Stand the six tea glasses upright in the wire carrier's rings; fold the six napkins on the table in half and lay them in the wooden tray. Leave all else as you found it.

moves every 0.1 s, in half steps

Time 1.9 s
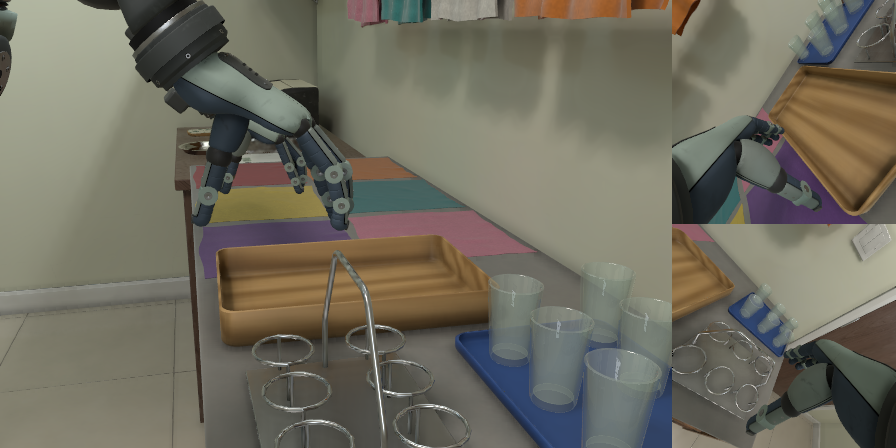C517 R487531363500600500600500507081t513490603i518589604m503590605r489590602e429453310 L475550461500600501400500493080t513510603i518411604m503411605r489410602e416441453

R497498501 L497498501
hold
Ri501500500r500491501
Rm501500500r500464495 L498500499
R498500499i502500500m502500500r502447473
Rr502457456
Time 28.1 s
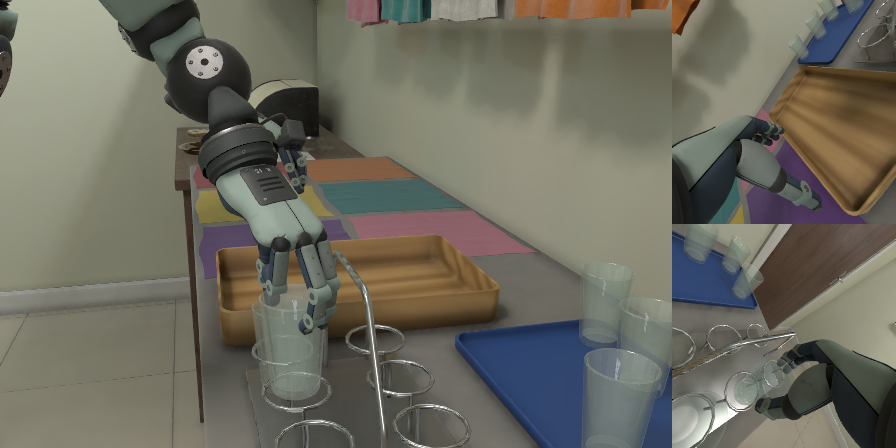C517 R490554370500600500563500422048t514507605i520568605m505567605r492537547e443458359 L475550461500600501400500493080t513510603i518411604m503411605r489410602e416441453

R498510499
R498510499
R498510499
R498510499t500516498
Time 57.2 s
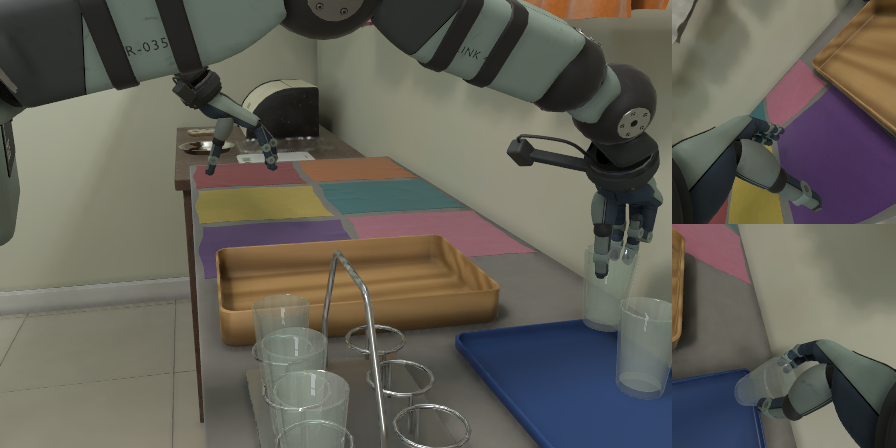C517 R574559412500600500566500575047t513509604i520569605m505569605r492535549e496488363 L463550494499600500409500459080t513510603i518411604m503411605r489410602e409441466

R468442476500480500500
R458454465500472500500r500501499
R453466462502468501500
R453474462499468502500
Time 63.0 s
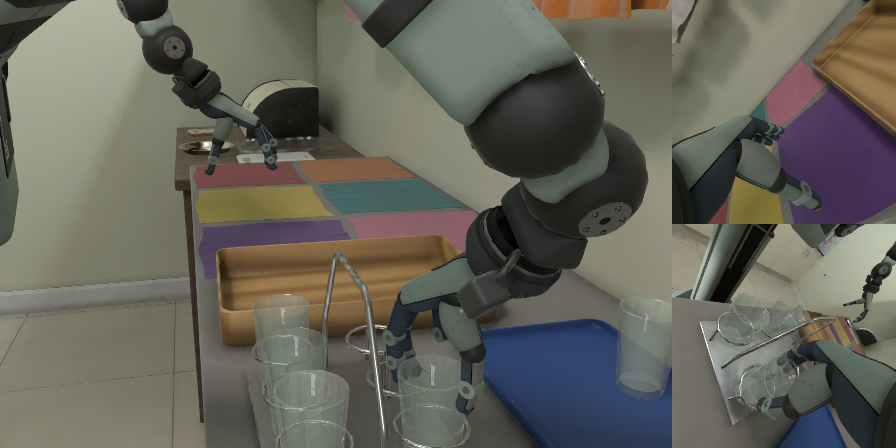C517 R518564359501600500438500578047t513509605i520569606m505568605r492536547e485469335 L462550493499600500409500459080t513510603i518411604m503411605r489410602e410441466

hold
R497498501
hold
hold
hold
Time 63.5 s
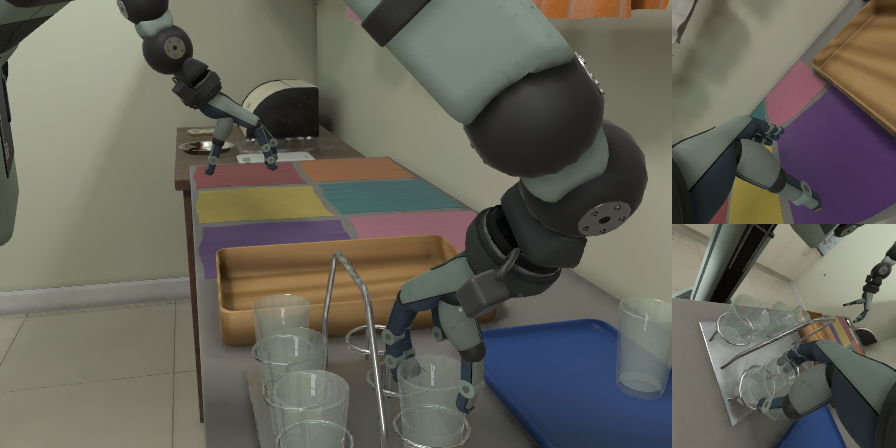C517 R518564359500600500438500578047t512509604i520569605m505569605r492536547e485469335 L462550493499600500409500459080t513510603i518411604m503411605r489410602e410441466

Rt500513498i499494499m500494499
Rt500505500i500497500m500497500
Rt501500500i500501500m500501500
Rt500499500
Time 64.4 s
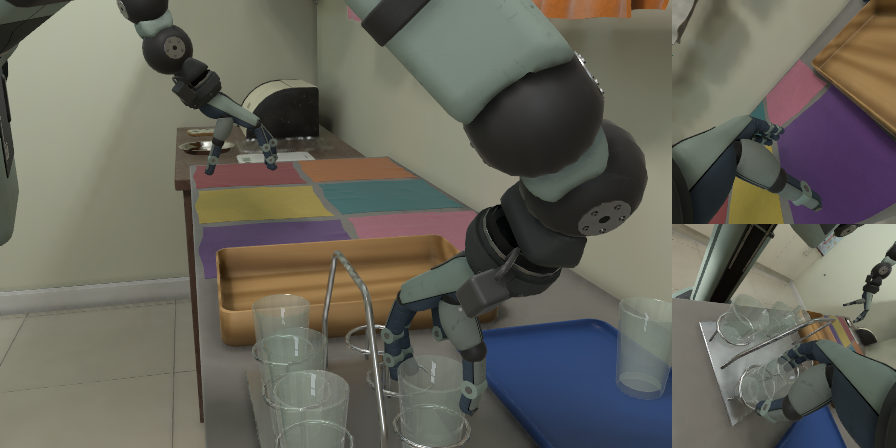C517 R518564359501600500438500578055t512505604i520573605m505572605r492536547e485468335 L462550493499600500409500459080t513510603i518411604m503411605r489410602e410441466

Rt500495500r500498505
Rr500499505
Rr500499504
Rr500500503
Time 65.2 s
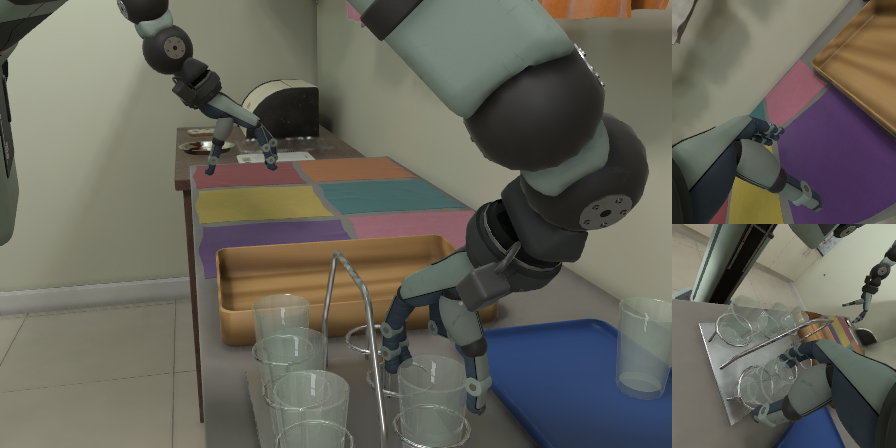C517 R518563359501600500438500578066t512500604i520578605m505579605r492534555e485468335 L463550493499600500409500459080t513510603i518411604m503411605r489410602e410441466

R497454501499500502500
R502442501499502502500
R524440503500512500500
R548448506500522500500
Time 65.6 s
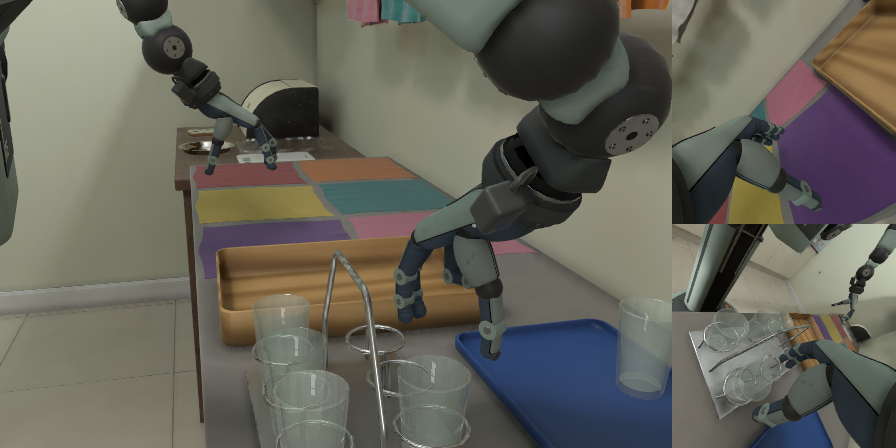C517 R522551359500600500442500582066t512500604i520578605m505579605r492534555e481464332 L462550494499600500409500459080t513510603i518411604m503411605r489410602e410441466

R563464508500528500500
R568480508500530500500
R561488507500532500500
R552494506500534500500
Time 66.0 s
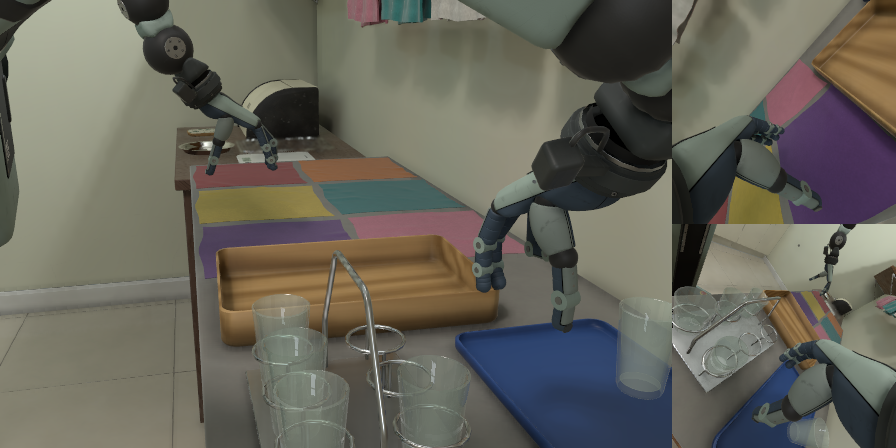C517 R536547361499600499463500593066t512500604i520578605m505579605r492534555e483470328 L463550493499600500409500459080t513510603i518411604m503411605r489410602e410441466

R544496508501534498500
R541498506501532498500
R539500505501532498500
R541500506500532500500
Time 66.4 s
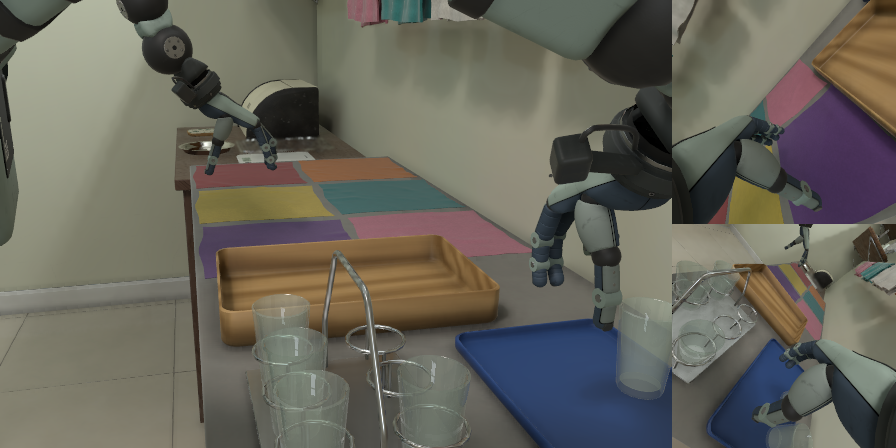C517 R546547362499600500486500599066t512500604i520578605m505579605r492534555e485474327 L462550493499600500409500459080t513510603i518411604m503411605r489410602e409441466

R541500506498532499500
R541500506498534499500
R541498506501534498500
R541498506501532498500
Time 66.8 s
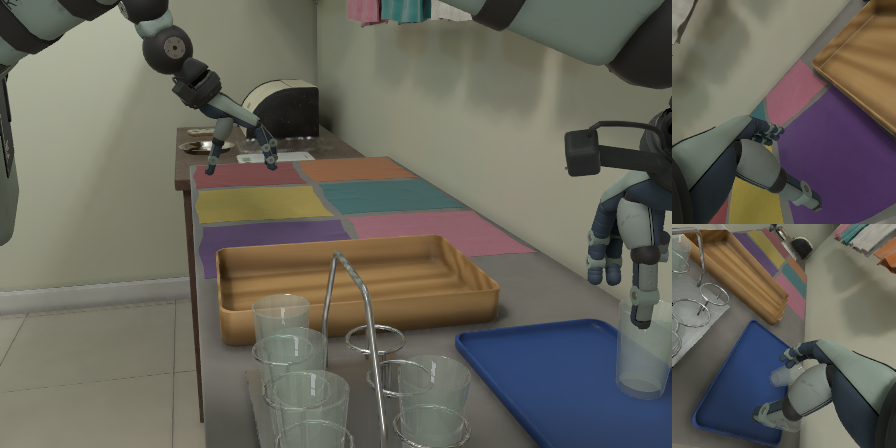C517 R555547363499600500511500599066t512500604i520578605m505579605r492534555e487477328 L462550493499600500409500459080t513510603i518411604m503411605r489410602e409441466

R539500505498532499500
R541498506498532499500
R541498506501532498500
R541498506501534498500
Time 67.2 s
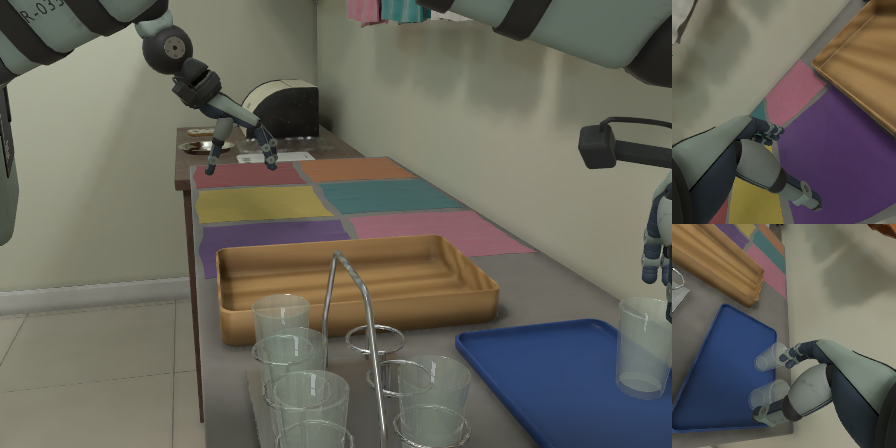C517 R565548364499600500535500594066t512500604i520578605m505579605r492534555e489479330 L462550493499600500409500459080t513510603i518411604m503411605r489410602e410441466

R541500506498534499500
R540498508498532499500
R540498508501532498500
R539502505501532498500
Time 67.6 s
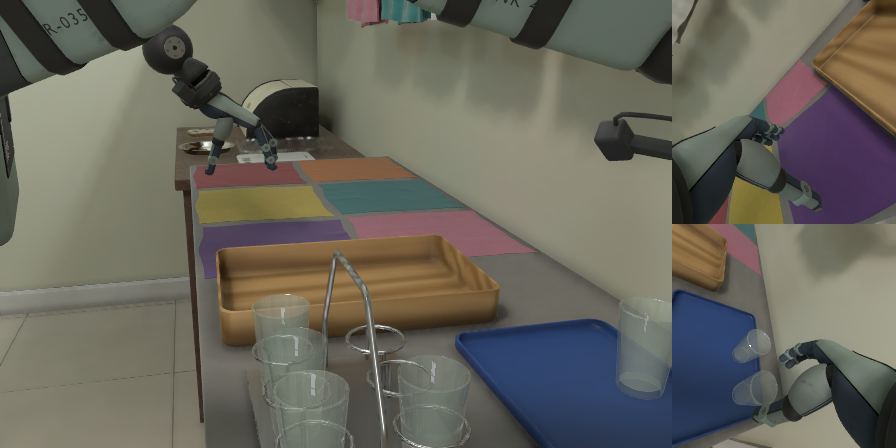C517 R574548365499600500557500582066t512500604i520578605m505579605r492534555e492482334 L462550494499600500409500459080t513510603i518411604m503411605r489410602e409441466

R533516504498526499500
R523528505498520499500
R511532502
R502528501
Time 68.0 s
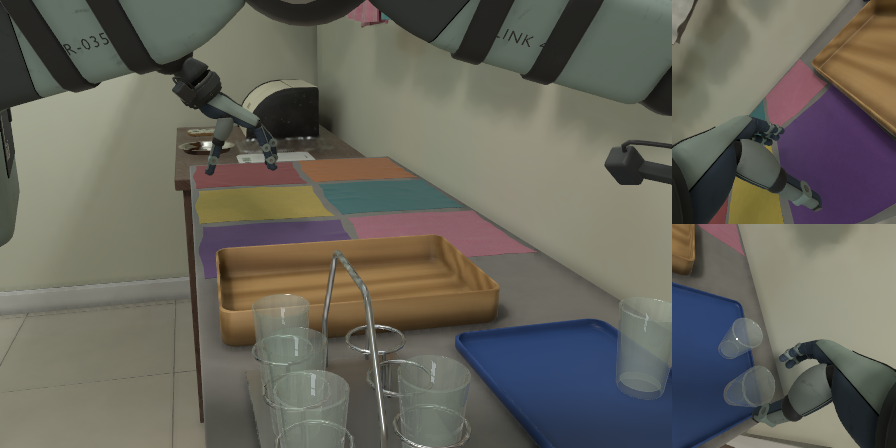C517 R579554366499600500566501575066t512500604i520578605m505579605r492534555e494487338 L463550494499600500409500459080t513510603i518411604m503411605r489410602e409441466

R497516501
hold
hold
hold
R496506500500502500500t500499500i500502500m500502500
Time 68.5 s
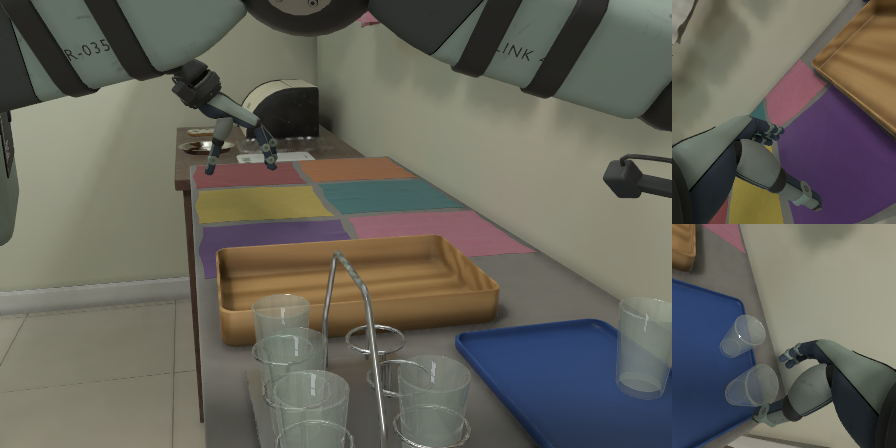C517 R579555366500600500566500575066t512500604i520578605m505579605r492534555e495488338 L462550493499600500409500459080t513510603i518411604m503411605r489410602e409441466

R496516502t500497500i500504500m500503500
R496528502
R497532505
R497528505
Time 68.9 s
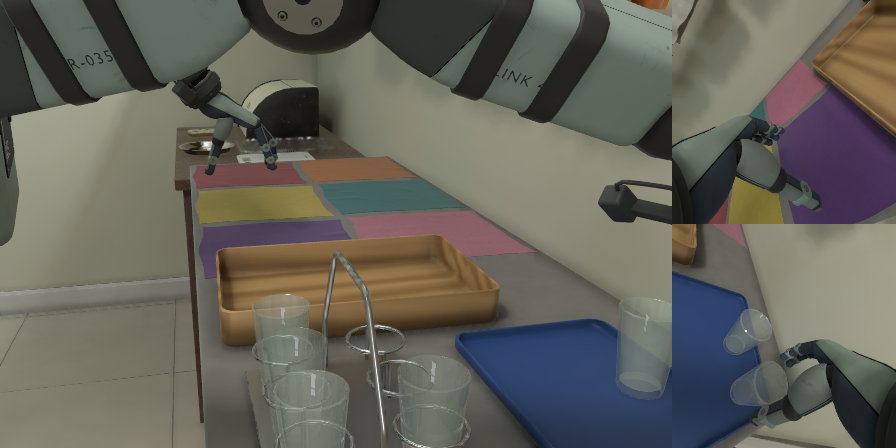C517 R579560366499600500567501575072t512497604i520582605m505581605r492534555e496491338 L462550493499600500409500459080t513510603i518411604m503411605r489410602e409441466

R498520503501500498500
R496510502
hold
hold
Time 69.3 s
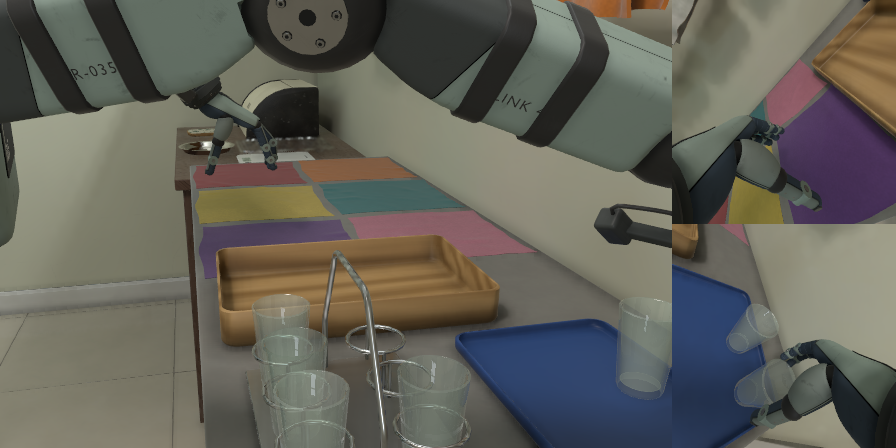C517 R579564367500600500567500575072t512497604i520582605m505581605r492534555e496493338 L462550493499600500409500459080t513510603i518411604m503411605r489410602e409441466

hold
Rt500502500i499498500m500498500
Rt500505500i499495500m500495500
Rt500505500
Rt500505500i500495500m500495500
Rt500505500i500495500m500495500
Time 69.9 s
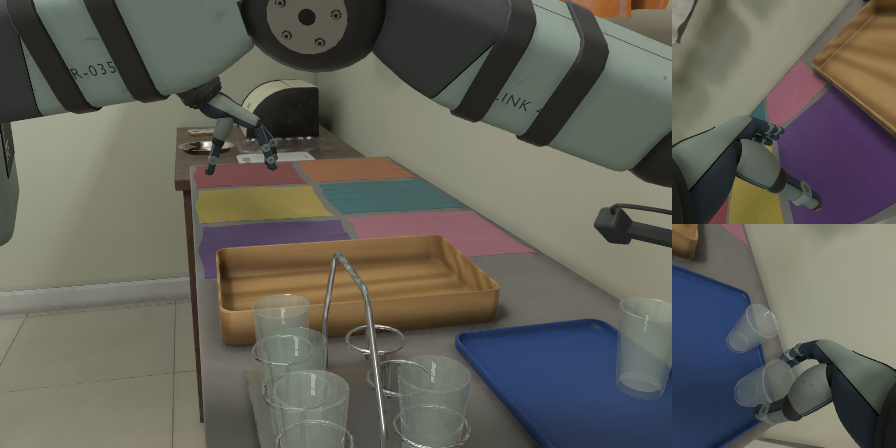C517 R579564367500600500567500575062t512502604i520577605m505576605r492534555e496493338 L462550493499600500409500459080t513510603i518411604m503411605r489410602e409441466

Rt500505500i500495500m500495500
Rt500505500i500495500m500495500
Rt500505500i500495500m500495500
Rt500505500i500495500m500495500
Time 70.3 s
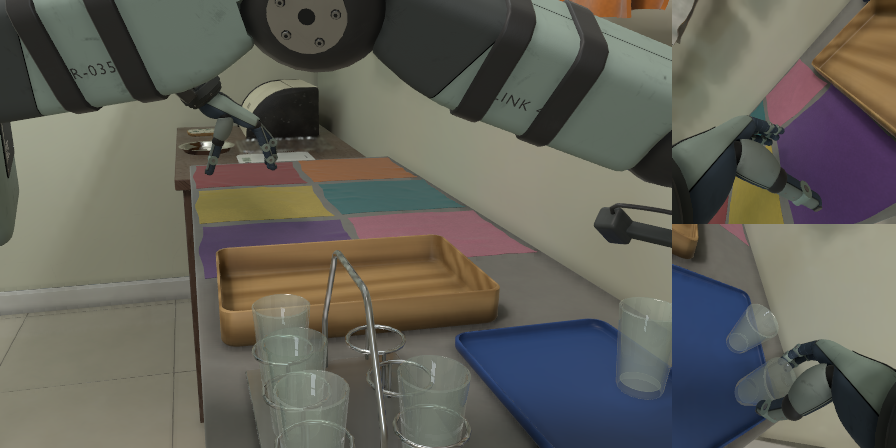C517 R579564367500600500567500575051t512507604i520570605m505570605r492534555e496493338 L462550493499600500409500459080t513510603i518411604m503411605r489410602e409441466

Rt500499500i500495500m500495500
Rt501505500i500499500m500498500
Rt501512499i500497500m500497499r500500498
Rt501518499i500496500m500496499
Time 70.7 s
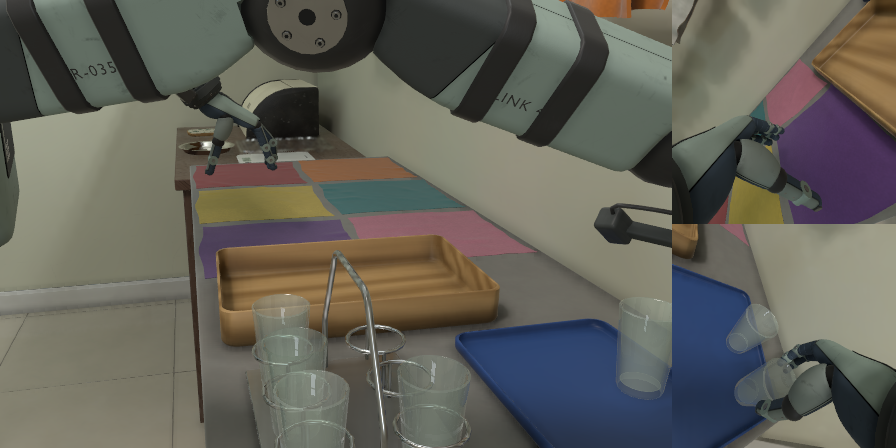C517 R579564367500600500567500575049t513507604i520569605m505569605r492534555e496493338 L462550493499600500409500459080t513510603i518411604m503411605r489410602e409441466

Rt501516499i500494500m500494499r500500498
Rt500516498i499492499m500492498r500500498
Rt500515498i499491499m500491498r500500498
Rr500500498
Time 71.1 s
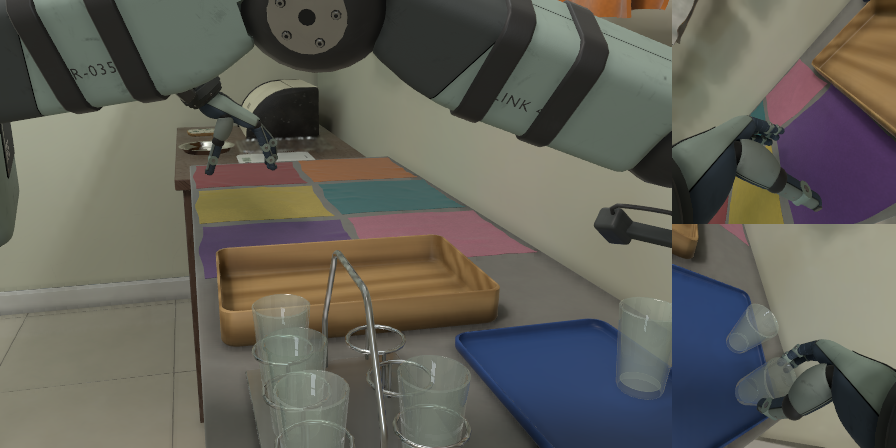C517 R579564367500600500567500575047t512509604i520569605m505569605r492534552e496493338 L462550493499600500409500459080t513510603i518411604m503411605r489410602e409441466

R497496501r500500498
R497484501
R495470501t501516498r500500498
R492452502498498499500
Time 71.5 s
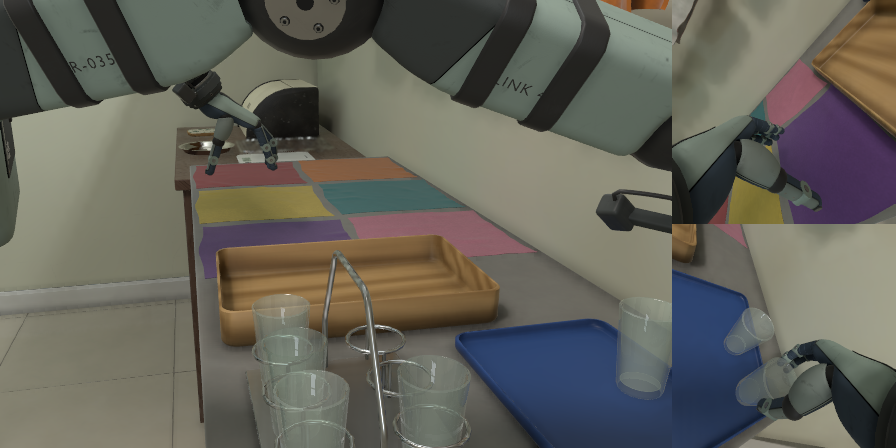C517 R579561367500600500567500575047t512509604i520569605m505569605r492534549e496491338 L463550493499600500409500459080t513510603i518411604m503411605r489410602e409441466

R487442502498494499500
R474440501498484499500r500501498
R460446497500474500500
R454458495500468500500
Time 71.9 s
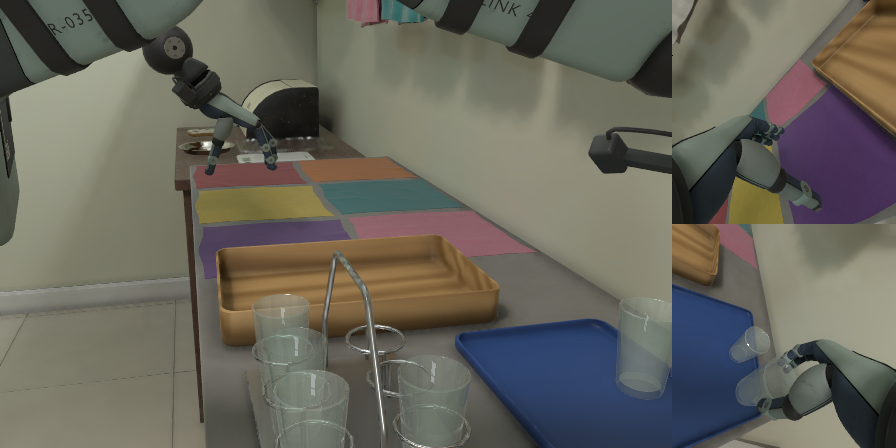C517 R573549366501600500555500583047t512509604i520569605m505569605r492535547e492482335 L462550494499600500409500459080t513510603i518411604m503411605r489410602e409441466

R451468496500468500500
R450472498499468502500m500492499r500501499
R450474498499466502500
R449474499500466500500
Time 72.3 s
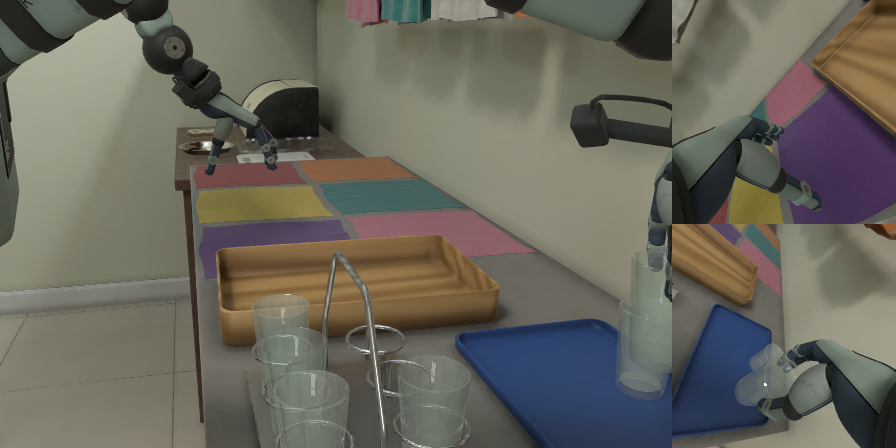C517 R564544366500600499536501593047t512509604i520569605m505569605r492536547e488476331 L462550493499600500409500459080t513510603i518411604m503411605r489410602e409441466

R449476499502468501500
R448478501501468503500
R449482504499468502500
R447486510500468500500
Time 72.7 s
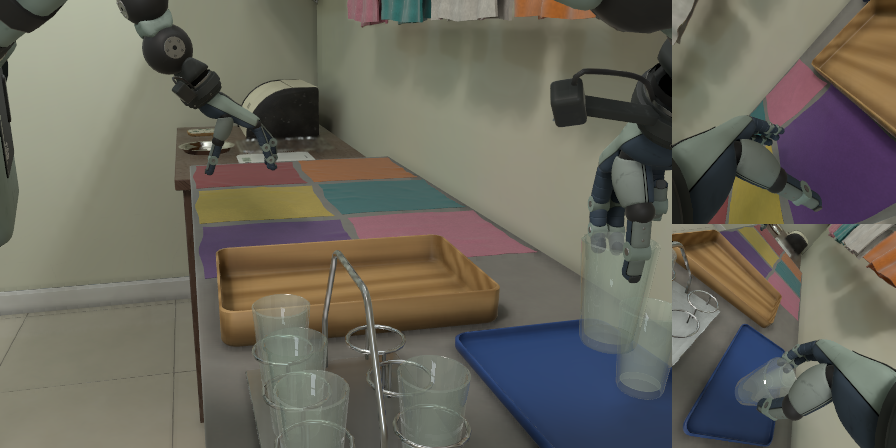C517 R554540366500600500513500599047t512509604i520569605m505569605r492536546e485472329 L462550493499600501409500459080t513510603i518411604m503411605r489410602e409441466

R445490513500468500500
R445494518500468500500
R444498520500468500500e490486501
R444500520499466502500e492486502
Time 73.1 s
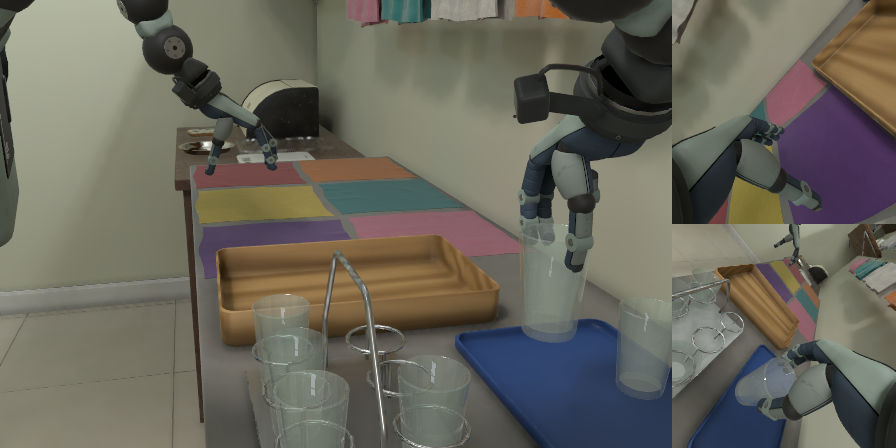C517 R541540369501600500485500599047t512509604i520569605m505569605r492536546e482467329 L462550493499600500409500459080t513510603i518411604m503411605r489410602e409441466

R444500520499466502500e493486508
R444498522500468500500e493482515
R443500521500468500500
R443498521500468500500
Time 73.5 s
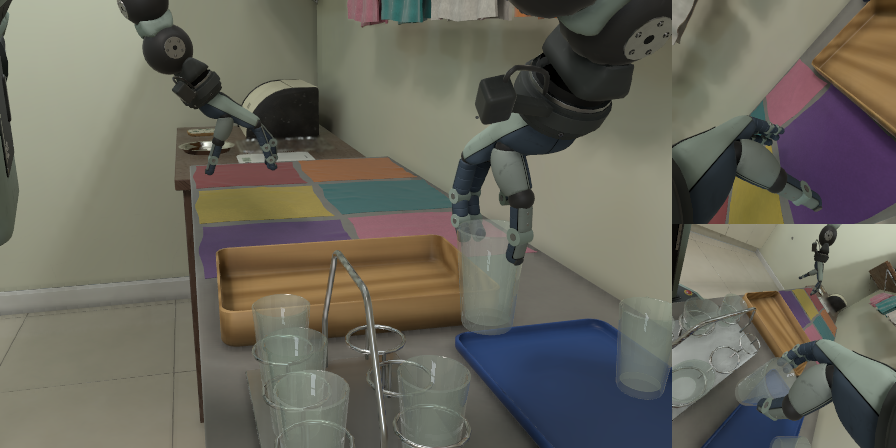C517 R531540373501600500464501593047t512509604i520569605m505569605r492536546e479463331 L463550493499600500409500459080t513510603i518411604m503411605r489410602e410441466

R443502521500468500500
R442510519500468500500
R443522517499470502500
R454536510499478502500t502516498
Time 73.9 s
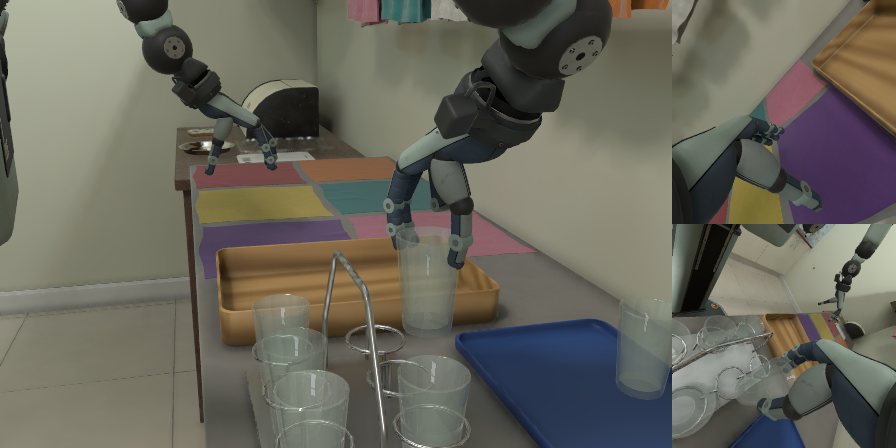C517 R519543377500600500443501582047t512509604i520569605m505569605r492536546e478459336 L462550493499600500409500459080t513510603i518411604m503411605r489410602e410441466

R467546504500488500500
R477542500500492500500
R485530498
R491514499500498500500
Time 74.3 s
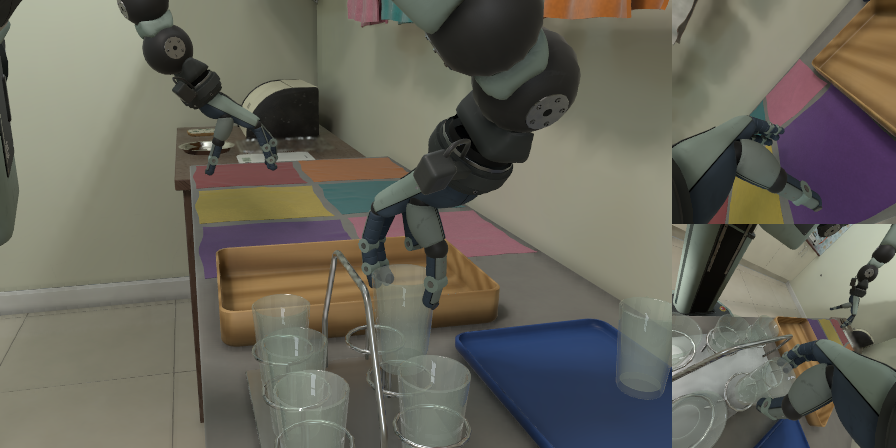C517 R514552377500600500438500578047t513509604i520569605m505569605r492536546e480460340 L463550494499600500409500459080t513510603i518411604m503411605r489410602e410441466

hold
hold
R497498501
R497502501
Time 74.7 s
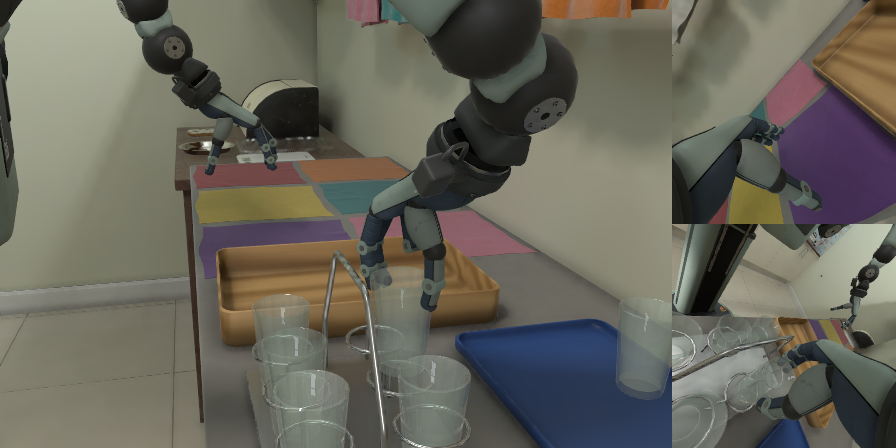C517 R514552377500600500438500578047t513509604i520569605m505569605r492536546e480460340 L462550494499600500409500459080t513510603i518411604m503411605r489410602e410441466

R497508501
R497510501
R497510501
R498510499
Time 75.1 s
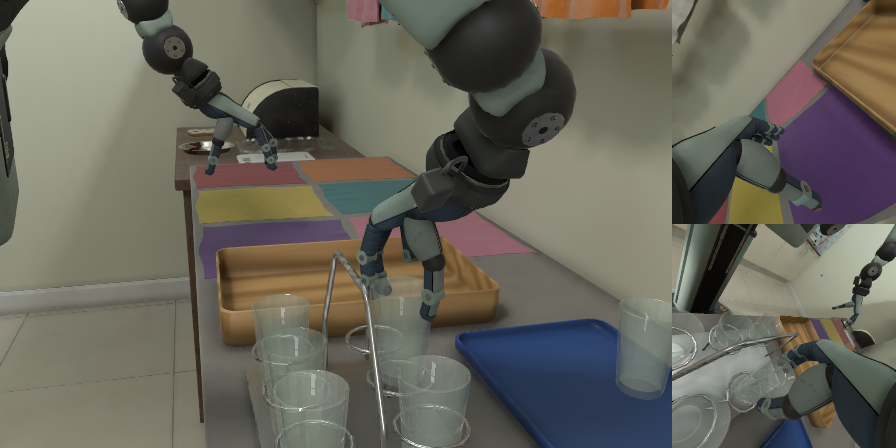C517 R514554377500600500438500578047t513509604i520569605m505569605r492536546e481461340 L462550494499600500409500459080t513510603i518411604m503411605r489410602e410441466

R498508499
R497508501
R497510501
R497510501
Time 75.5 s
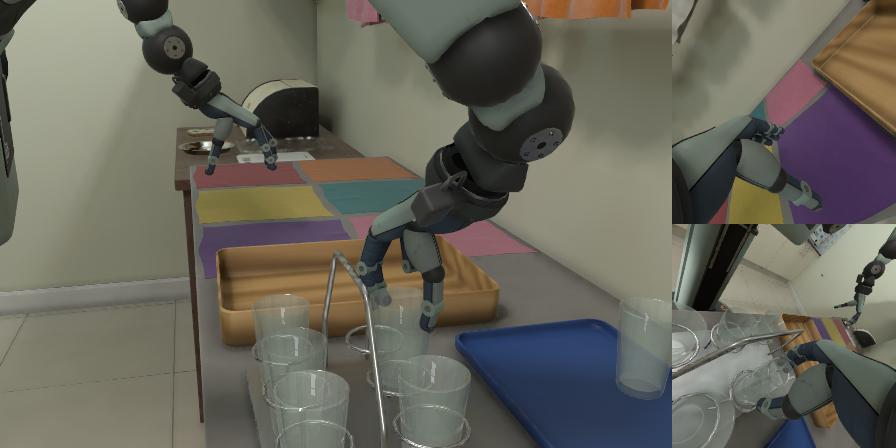C517 R514557377500600500438500578047t513509604i520569605m505569605r492536546e482462341 L462550494499600500409500459080t513510603i518411604m503411605r489410602e410441466

R497508501
R497508501
R497510501t500515498
R498510499
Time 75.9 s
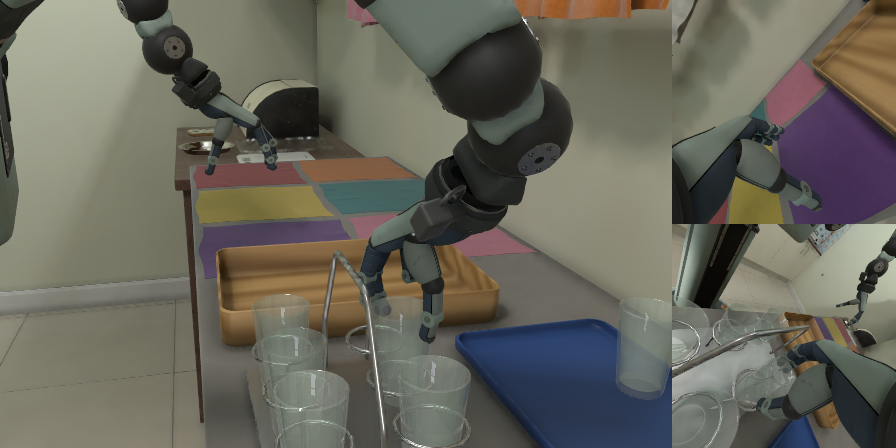C517 R514560377500600500438500578047t513509604i520569605m505568605r492536546e483463341 L462550494499600500409500459080t513510603i518411604m503411605r489410602e410441466

R498510499
R498508499
R497508501
R497510501
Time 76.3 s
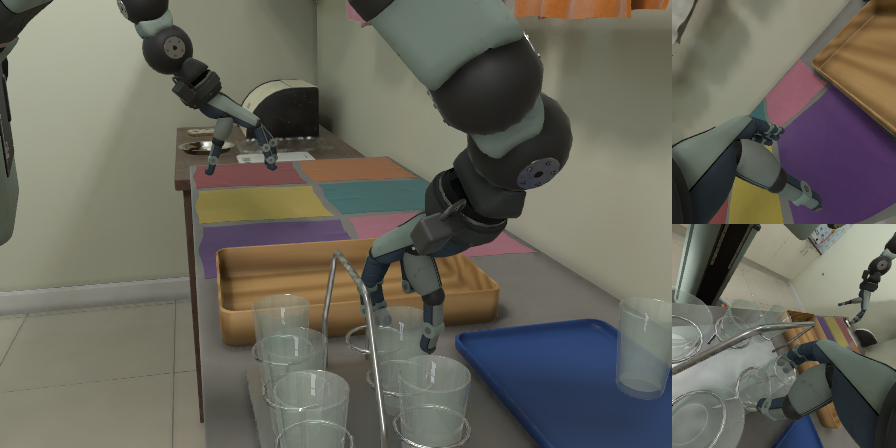C517 R514562377500600500438500578047t513509604i520569605m505568605r492536546e484465342 L462550494499600500409500459080t513510603i518411604m503411605r489410602e410441466

R497510501
R497508501
R497508501
R497510501
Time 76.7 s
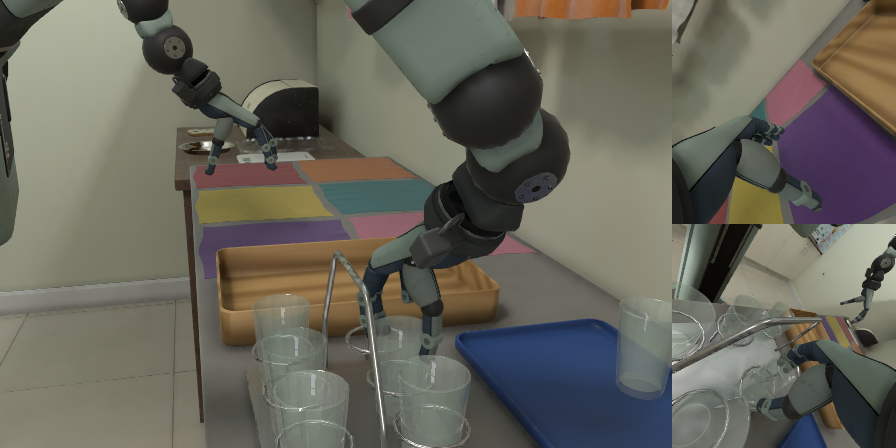C517 R514564377500600500437500578047t513508604i520568605m505568605r492536546e485466342 L462550494499600500409500459080t513510603i518411604m503411605r489410602e410441466

R498510499
R498496499
hold
R497498501
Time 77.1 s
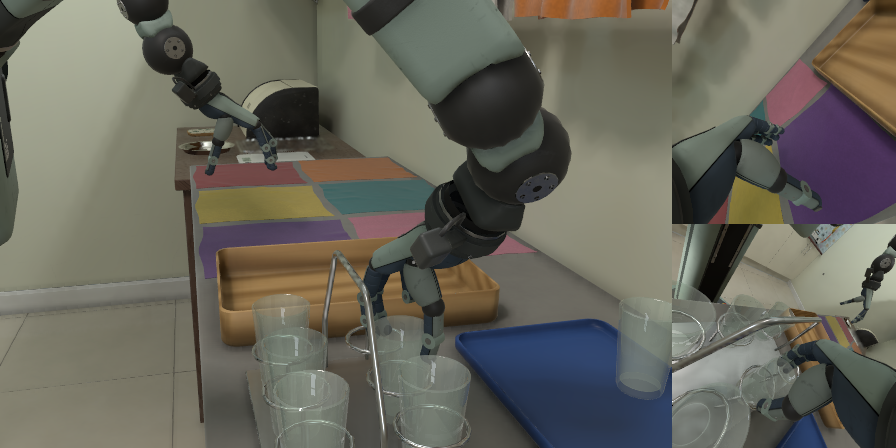C517 R514564377500600500438500578047t513508604i520568605m505568605r492536546e485466342 L463550494499600500409500459080t513510603i518411604m503411605r489410602e410441466

hold
hold
hold
Rt500508500i499497500m500496500
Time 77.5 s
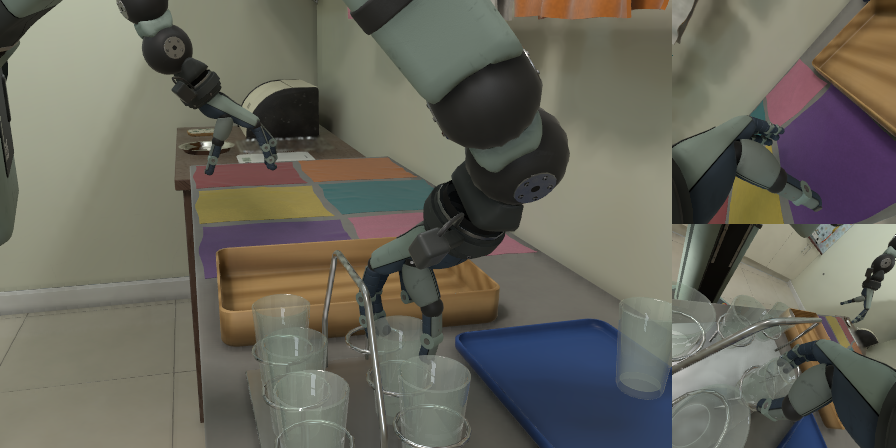C517 R513564377500600500438500578048t513508604i520568605m505568605r492536546e485466342 L462550494499600500409500459080t513510603i518411604m503411605r489410602e410441466

Rt500499500i500499500m500499500
Ri500501500m500501500
hold
Rt501500500i500501500m500501500
Rt500499500i500501500m500501500
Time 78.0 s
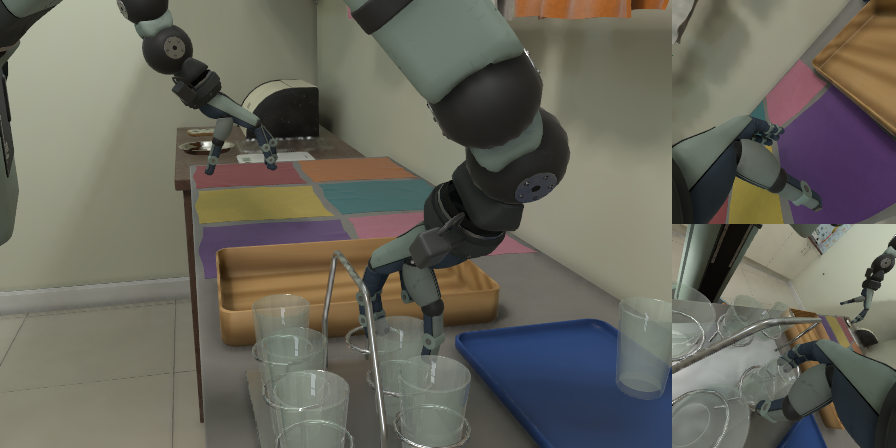C517 R513564377500600500438500578051t513506604i520570605m505570606r492536546e485466342 L462550494499600500409500459080t513510603i518411604m503411605r489410602e410441466

Rt500495500i500506500m500505500
Rt500492500i500509500m500509500r500499504
Rt500495500r500497505
Rr500498506
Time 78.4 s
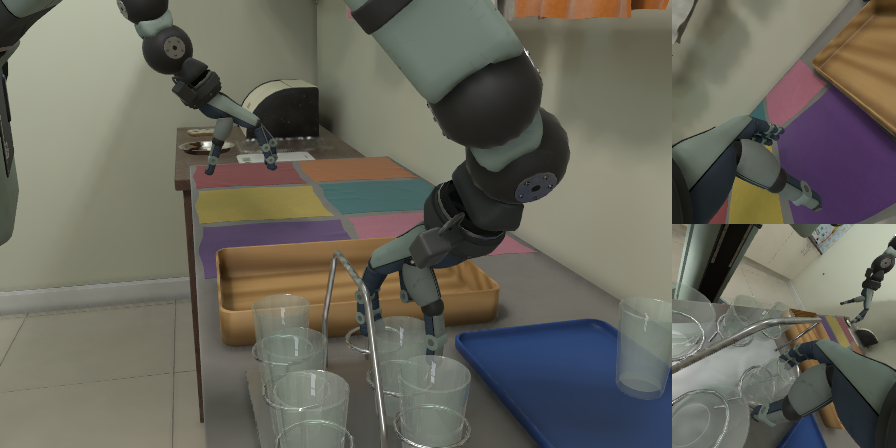C517 R513564377500600500438500578065t513500604i520578605m505577606r492535550e485466342 L462550494499600500409500459080t513510603i518411604m503411605r489410602e410441466

Ri500501500r500499505
Rr500500504
hold
hold
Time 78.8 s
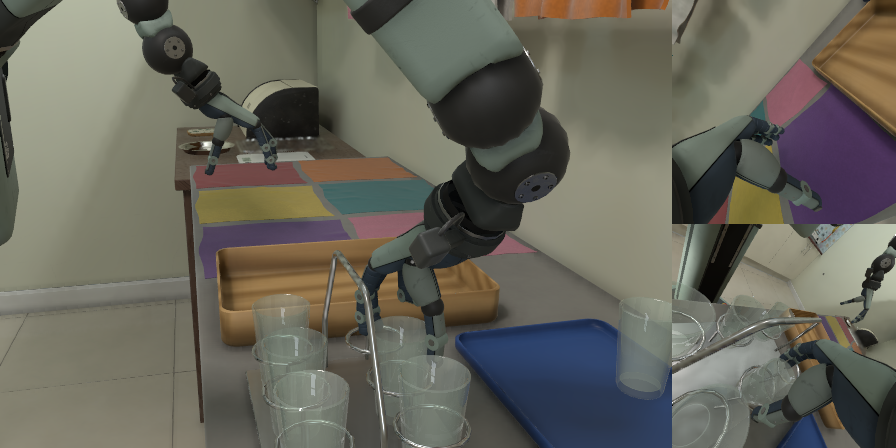C517 R514564377500600500438500578067t513499604i520579605m505579606r492533555e485466342 L462550494499600500409500459080t513510603i518411604m503411605r489410602e410441466

R498486499
R498472499
R497454501
R502444501500502500500
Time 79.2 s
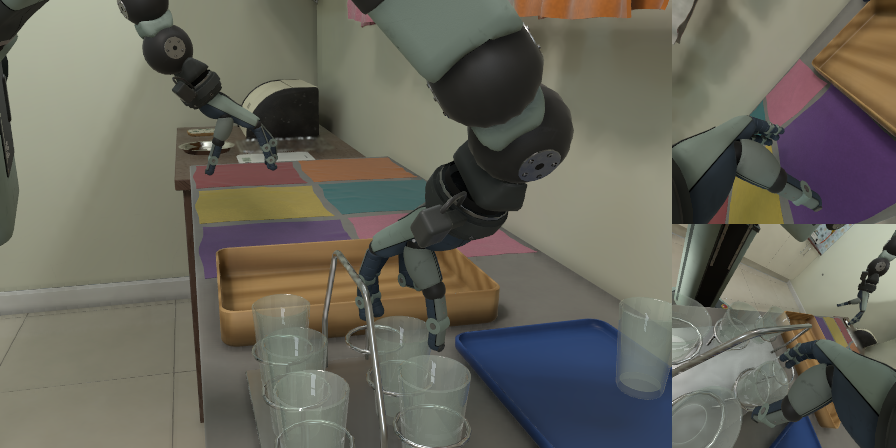C517 R514559377500600500438500578067t513499604i520579605m505579606r492534555e483463341 L462550494499600500409500459080t513510603i518411604m503411605r489410602e410441466

R523440505500510500500
R547446507503520499500
R562462510502528501500t500501500
R566478510500532500500
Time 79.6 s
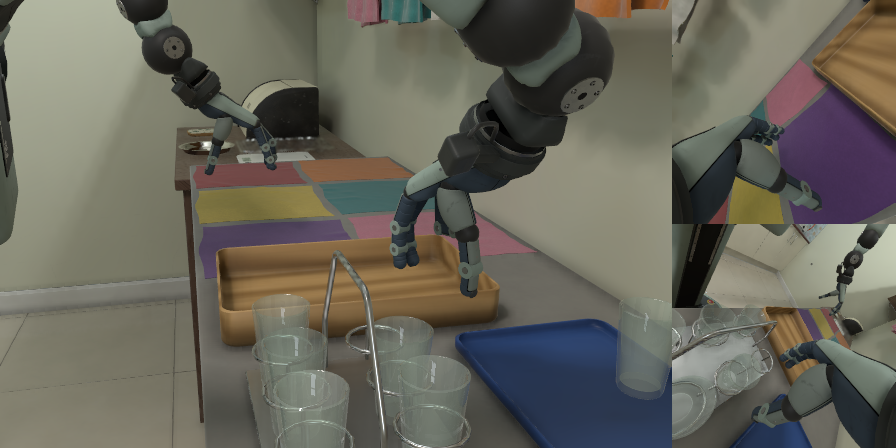C517 R523548378500600500448500586067t513500604i520579605m505579606r492534555e482463337 L462550494499600500409500459080t513510603i518411604m503411605r489410602e410441466

R562490510500534500500
R553494509500534500500
R544496508501532498500
R540498508501532498500
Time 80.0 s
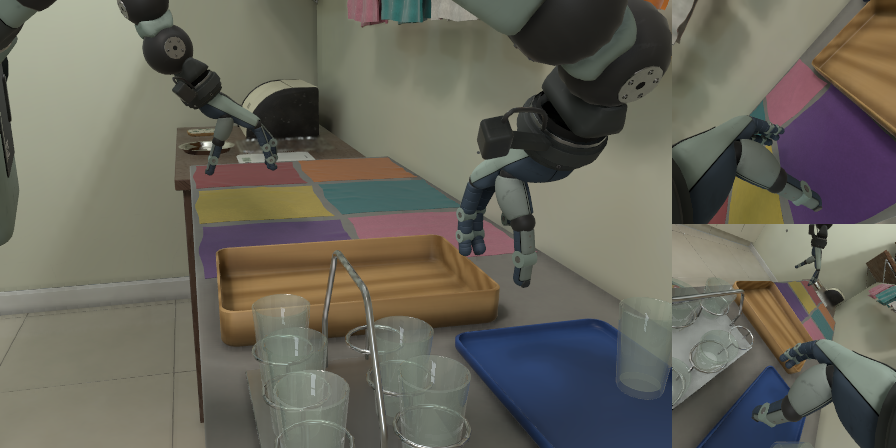C517 R535547380500600500471500596066t513500604i520579605m505579606r492534555e485467335 L462550493499600500409500459080t513510603i518411604m503411605r489410602e410441466

R540500508501532498500
R541500506500534500500
R542498507498534499500
R540500508498532499500
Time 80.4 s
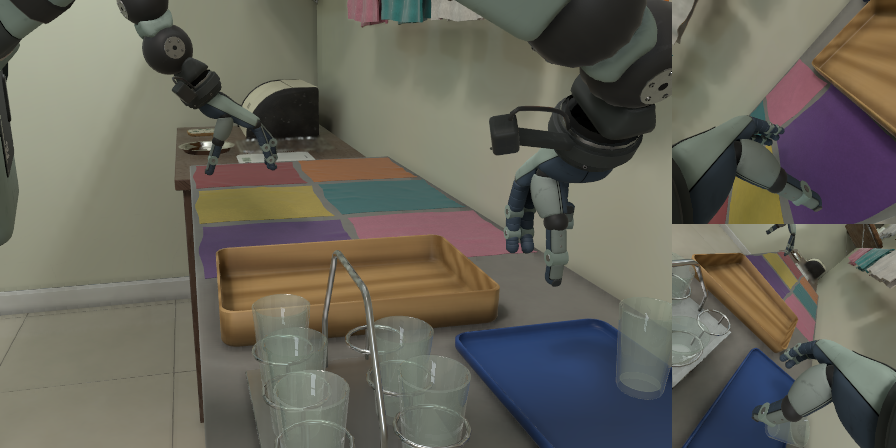C517 R545547382500600500496500600066t513500604i520579605m505579606r492534555e486470335 L462550493499600500409500459080t513510603i518411604m503411605r489410602e410441466

R540498508501532498500
R541498506501532498500
R541500506501532498500
R540500508500534500500
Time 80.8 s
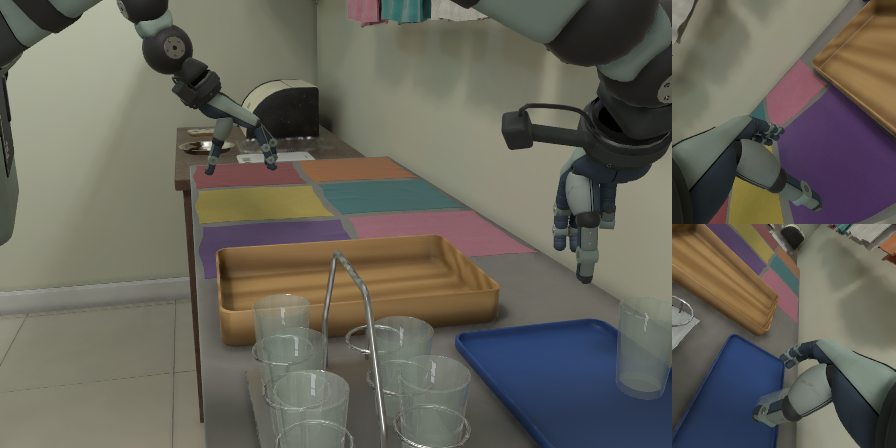C517 R554547383500600501520499598066t513500604i520579605m505579606r492534555e488472337 L462550493499600500409500459080t513510603i518411604m503411605r489410602e410441466

R540500508500534500500
R540498508498532499500
R541498506499532497500
R541498509501532498500
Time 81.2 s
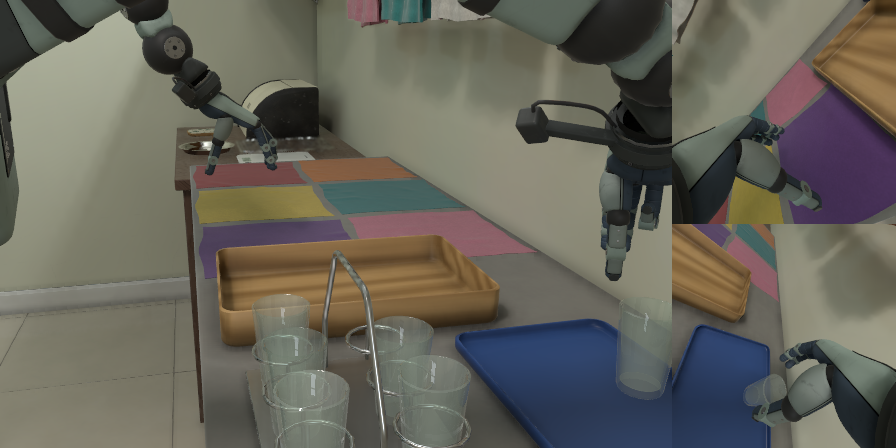C517 R562547385500600500540500591066t513500604i520579605m505579606r492534555e490474340 L462550493499600500409500459080t513510603i518411604m503411605r489410602e410441466

R541500506500534500500
R538502507500532500500
R531514507499526497500
R523528505499520497500
